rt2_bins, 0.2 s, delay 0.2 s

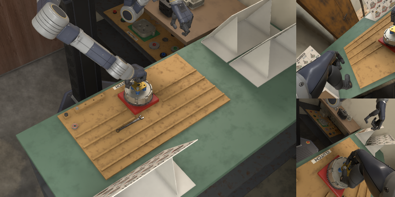R 427 -46 109, 0 4 -100, -30 95 4, 8, tips 18 30 106, 18 64 108, 6 43 74, -10 40 66, -22 40 59. L 363 259 203, 0 0 -100, -100 -1 0, 24, tips 16 -20 106, 16 -74 108, 6 -44 74, -10 -40 66, -22 -39 59. Base. Camera 1306 -699 1303, -49 42 -76, 61 79 3

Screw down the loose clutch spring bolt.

0 127 128 128 128 128 192 232 128 128 128 128 128 128 128 128 128 128 128 128 128 128 128 128 128 128 128 128 128 190 128 128 128 128 128 128 128 128 128 128 128 128 128 128 128 128 128 128
